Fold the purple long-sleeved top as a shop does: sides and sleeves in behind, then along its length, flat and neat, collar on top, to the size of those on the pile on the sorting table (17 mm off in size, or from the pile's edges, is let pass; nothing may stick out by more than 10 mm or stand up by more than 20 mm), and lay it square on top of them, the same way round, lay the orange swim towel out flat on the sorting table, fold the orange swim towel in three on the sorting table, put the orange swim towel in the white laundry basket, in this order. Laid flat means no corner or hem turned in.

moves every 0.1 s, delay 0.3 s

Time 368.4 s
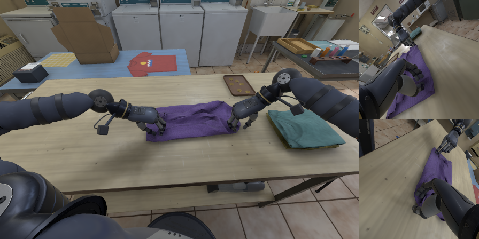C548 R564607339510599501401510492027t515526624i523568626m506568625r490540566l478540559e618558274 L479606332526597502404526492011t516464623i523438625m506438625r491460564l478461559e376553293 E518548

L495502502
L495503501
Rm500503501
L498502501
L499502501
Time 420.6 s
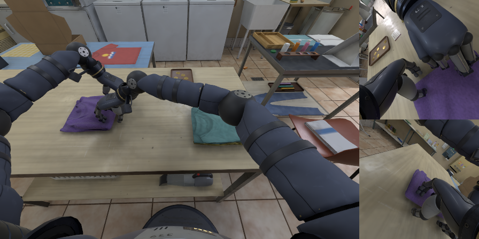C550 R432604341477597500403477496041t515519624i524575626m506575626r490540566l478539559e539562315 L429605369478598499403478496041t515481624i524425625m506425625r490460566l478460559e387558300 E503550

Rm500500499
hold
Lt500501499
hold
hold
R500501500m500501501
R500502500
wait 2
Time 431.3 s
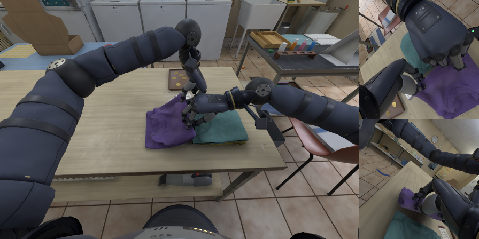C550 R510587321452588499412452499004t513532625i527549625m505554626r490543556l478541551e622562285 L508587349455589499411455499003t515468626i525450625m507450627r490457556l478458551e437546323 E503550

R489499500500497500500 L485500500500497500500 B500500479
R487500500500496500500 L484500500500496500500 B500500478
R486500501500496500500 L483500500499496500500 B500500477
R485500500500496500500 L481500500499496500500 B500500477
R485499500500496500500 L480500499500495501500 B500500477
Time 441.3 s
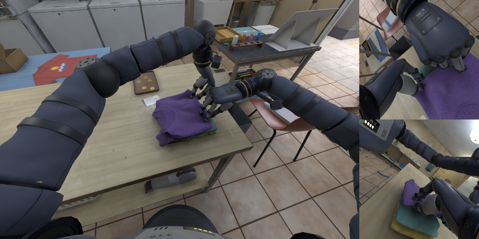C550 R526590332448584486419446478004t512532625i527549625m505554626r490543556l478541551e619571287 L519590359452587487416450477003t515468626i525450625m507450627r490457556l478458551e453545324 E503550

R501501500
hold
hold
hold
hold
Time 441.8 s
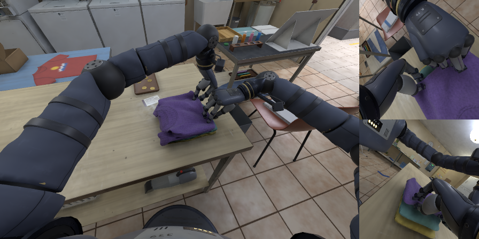C550 R529592332448584486419446478004t512532625i527549625m505554626r490543556l478541551e620572286 L521592359452587487416450477003t515468626i525450625m507450627r490457556l478458551e456546323 E503550

hold
R502501500 L502500501
R503501501 L504500501
R505501501500500499500 L506500501
R506502501 L507501501
R507502502 L507501502
R507502502 L507501502
R507501502 L507501502
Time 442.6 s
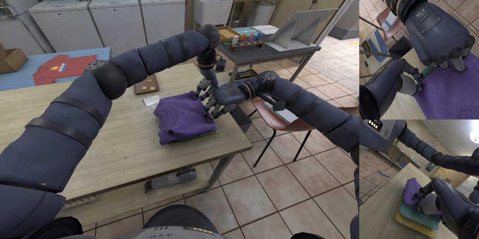C550 R529592332448584486418446478004t513532625i527549625m505554626r490543556l478541551e620572285 L522592360452587487416450477003t515468626i525450625m507450627r490457556l478458551e458546323 E503550

R507502502500499499500 L507501502
R506502502 L505501502
L504500501
R502501501
hold
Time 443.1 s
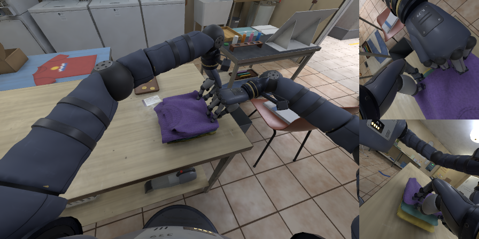C550 R533592333449585486418447478004t513532625i527549625m505554626r490543556l478541551e620572285 L526592360452587487416450477003t515468626i525450625m507450627r490457556l478458551e462546322 E503550

hold
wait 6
R503502501 L502501502500500498500
R505502502501500500500 L503501503500500497500
R505501503501501500500 L503501503500500497500
R505501503 L504500502501500497500e496497500
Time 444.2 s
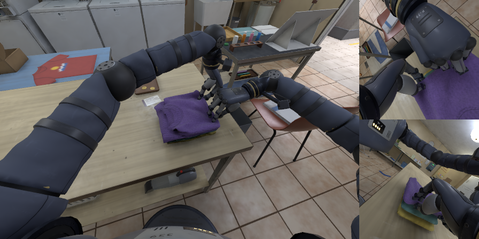C550 R534592333449585486418447478004t513533625i527549625m505554626r490543556l478541551e620571285 L527592361452587487416450477003t515468626i525450625m507450627r490457556l478458551e463546322 E503550

L503500502e498495500
Re501497500 L501500501500500499500m497514492
hold
hold
hold
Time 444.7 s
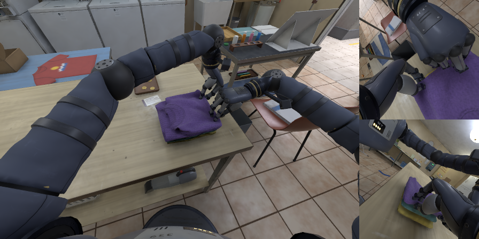C550 R535592334449585486418447478004t513533625i527549625m505554626r490543556l478541551e621571284 L528592362456589488414454477003t515468626i525450625m507450627r490457556l478458551e462545322 E503550

R502502501 L501500501500500499500
R502502501501500499500t504522492i495493497m500492495r500499501l500500501 L502501501500500498500t501477492i497506497m497508494r500500501l501501501
R503502501501500498500t503508497i497504500m501503498r500498503l500499503 L503501501501500498500t500491497i499492501m499495498r501503503l501502505
R503502501501500497500t502496498i498514500m501512499r500497507l501498507 L503501501501500497500t500504498i500485501m499484499r500502506
R504502502t502492499i499515500m501512500r500498508l501499504 L503500501501500497500t500508499i500485500m499484499r500501508l501502507
R503500501500499498500t502490500i499515499m500511501 L503500501501500497500t499510500i499487499m498487499l500501504
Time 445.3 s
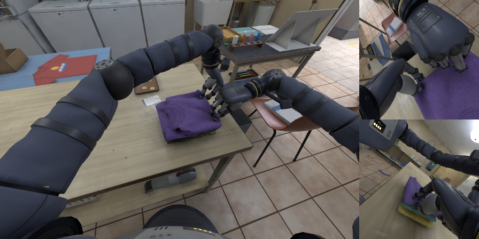C550 R536592334449585487418448478004t513533625i527550626m505554626r490543556l478542551e621571284 L529593362457590488413456477003t516468626i525450626m508450627r490457556l478458551e462546322 E503550

R502500501500499498500i497511498m500507500l500500502 L503500501501500497500t499508500i499494499m499495500r500500504
R502500501501500497500t500499500i498505499m500503500r500500502 L502501501501500497500t500503500i500499499m500499500l500500501
Ri500499500m500499500 L501501500t500499500m501501500
R501499500i501497501l500500501 L501500500500500499500i500501500
L501500500500500499500m500501500
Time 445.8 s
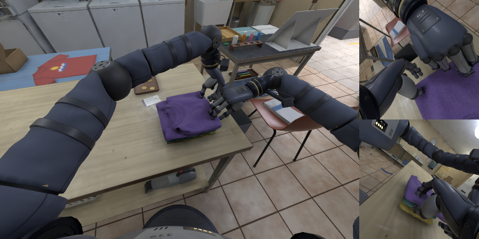C550 R538593335453587487416451477031t515525624i523571624m506570625r490540565l478540557e621570284 L531593362462592490411461476030t515476624i523431625m506431625r490460565l479461559e460547323 E503550

R501500500i500498500m500499500
Rl501499501 Lt500499500
Ri500499500
hold
R500500500500500499500 L500499500t500499500
R501498500500500498500 L500497500501500498500
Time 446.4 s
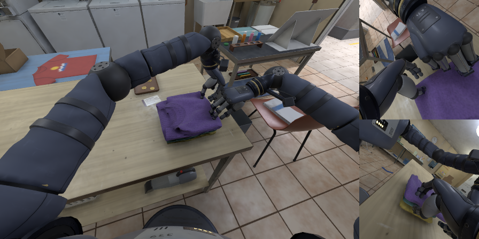C550 R538593335454588488415453477027t515526624i524568625m506568625r490540566l479539560e621569284 L531593362464593490410463476028t515475624i524432625m506432625r490460566l479461559e459547323 E503550

R502495500501500496500 L501495500501500496500t500498500e492496501
R503493501502500494500 L501493500501500495500t500499500
R503491501502500493500 L502491500502500494500
R502491500502500493500 L501490500502500494500t500501500
R501490500502500494500 L500490500502500494500
R501490500501500495500 L500490500501500495500e490495500
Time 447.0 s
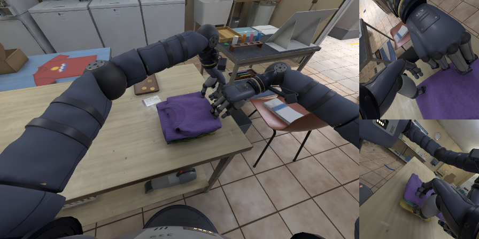C550 R540591335461591489412459476027t515526624i524568625m506568625r490540567l479539560e622567285 L532591363469595492408468475026t515473624i524432625m506432625r490460566l479461559e457546323 E503550

R501490500501500495500 L500490500501500495500e490493500
R500489500501500495500 L500489499501500496500
R500489500502500495500 L499489499501500496500
R500492499501500496500 L499492500501500497500
R499494500501499497500 L500495500501500497500
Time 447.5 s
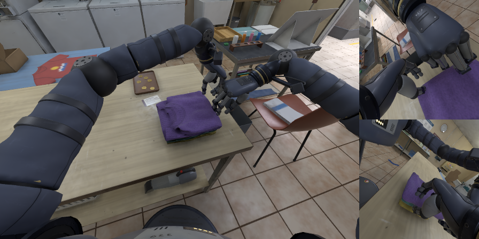C550 R541586336470595492408469475027t515526624i524568625m506568625r490540567l479539560e621562286 L533586363479598494406478475027t515474624i524432625m506432625r490460566l479461559e451545324 E503550

R500497500 L500498500
hold
hold
R500500500
R499499500 L499499500
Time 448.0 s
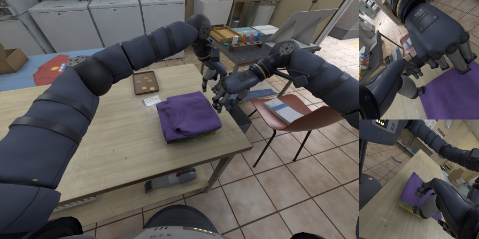C550 R541583336476597493407475474027t515526624i524568625m506568625r490540567l479539560e621559288 L532583363484599496405483474027t515474624i524432625m506432625r490460566l479461559e448544324 E503550

R495496498500501498500 L492496499
R490492495501501497500 L483492498500500498500
R484488492501500496500 L473489497501500497500
R479485490501500495500 L467487497501500496500
R477487489502500494500 L464488498501500496500
R478489488502501494500 L464490498500500496500
R478492487501501494500 L464493498500500497500
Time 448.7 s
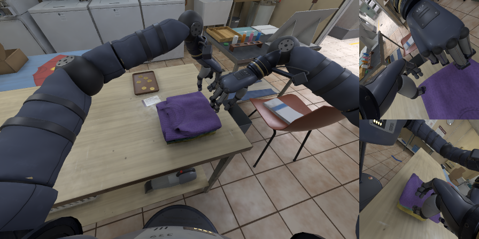C550 R537580334479598494406478474027t515526624i524568625m506568625r490540567l479539560e619557289 L526580362486599496405485474027t515474624i524432625m506432625r490460566l479461559e440544324 E503550

R478494487501500495500 L464495499500500497500
R478495486502500495500 L463497500501500497500
R478496486502500495500 L462498501501500496500
R477497484501500495500 L462498501501500496500
R477498484501500495500 L464498501500500497500e471503485
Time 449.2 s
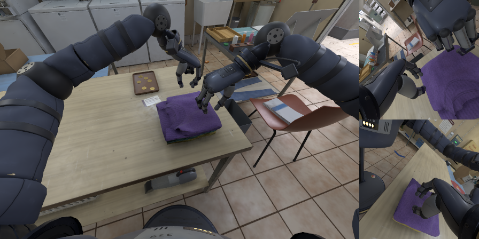C550 R526575328490599497404489475027t515526624i524568625m506568625r490540567l479539560e614552295 L507575361493600498404492474027t515474624i524432625m506432625r490460566l479461559e421546320 E503550

R482498487501500496500e489490508 L471499502500500498500
R488499491e492490505 L480499502500500498500
R495498496501500499500 L490499501
hold
hold
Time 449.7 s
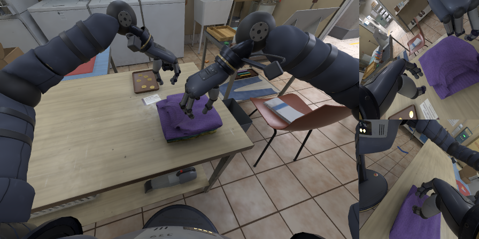C550 R515571320499600499403499474027t515526624i524568625m506568625r490540567l479539560e608546301 L489572362499600500404499474027t515474624i524432625m506432625r490460566l479461559e405547313 E503550

R500500500
R499501500
R496504500 L501503498
R493507500 L503507497
R490511500 L504513497
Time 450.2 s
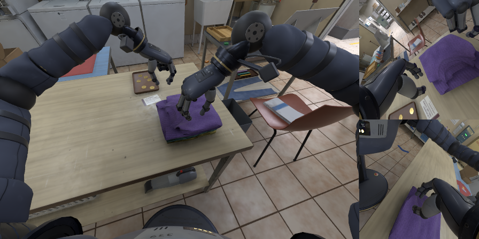C550 R513572319500600500403500474027t515526624i524568625m506568625r490540567l479539560e607544301 L486573362500600500404500474027t515474624i524432625m506432625r490460566l479461559e403548312 E503550

R488515501 L505515497
R486517501499499501500 L505516496
R486516500 L505516495
R486516500500500500500 L505516496501500500500
R487515500 L505515496
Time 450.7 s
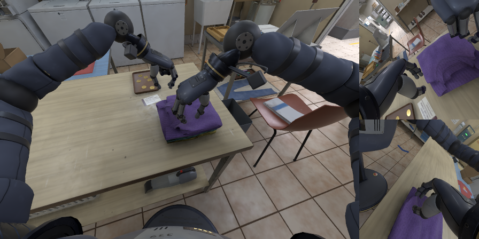C550 R509576319500600500403500474027t515526624i524568625m506568625r490540567l479539560e604546303 L488578361500600499404500474027t515474624i524432625m506432625r490460566l479461559e403550312 E503550

R489513500 L504513496
R493509501 L503509498
R496504500 L502504499
hold
hold
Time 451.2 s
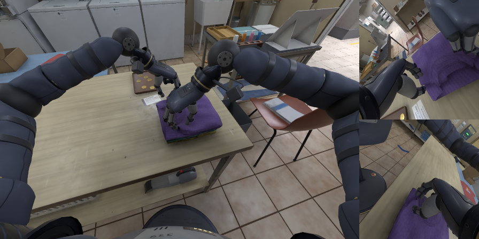C550 R502585320500600499403500474027t515526624i524568625m506568625r490540567l479539560e599550306 L490586359500600500404500474027t515474624i524432625m506432625r490460566l479461559e402554312 E503550

hold
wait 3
R501501500 L500501500
R501502501 L500502500
R500503501 L500504500
R500504501e500499500 L500505499
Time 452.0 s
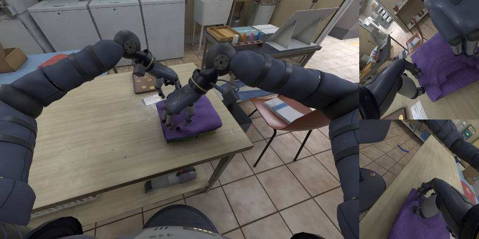C550 R501586320500600500403500474027t515526624i524568625m506568625r490540567l479539560e598551307 L491587359500600500404500474027t515474624i524432625m506432625r490460566l479461559e402555312 E503550

R500505501e500499500 L499505499
R501505501 L499505500
R501505500 L500505500
R500505500 L500505500499500500500
R500505501 L500504500
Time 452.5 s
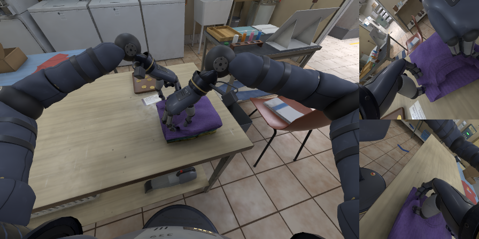C550 R502587320500600499403500474027t515526624i524568625m506568625r490540567l479539560e599551307 L491589359500600500404500474027t515474624i524432625m506432625r490460566l479461559e402556312 E503550

R500503501 L500503500
R500502500
hold
L499501500
hold
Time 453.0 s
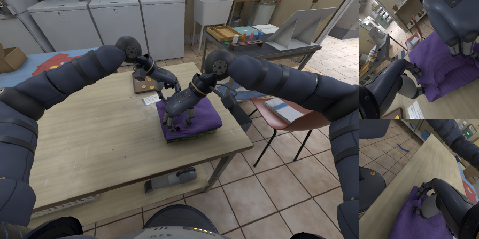C550 R502589321500600500403500474027t515526624i524568625m506568625r490540567l479539560e599552307 L491591359500600499404500474027t515474624i524432625m506432625r490460566l479461559e402557312 E503550

L500501500
Rt500500501
Rt500501501i500498500m500498500 Lt500497500i500502500m500502500
Rt500504500i500495500m500495500 Lt500495500i500505500m500505500
Rt500506500 Lt500495500
Rt500506500i500495500m500495500 Lt500495500i500505500m500505500
Rt500505500i500495500m500495500 Lt500496500i500506500m500505500
Rt500505500i500495500m500495500 Lt500496500i500506500m500505500
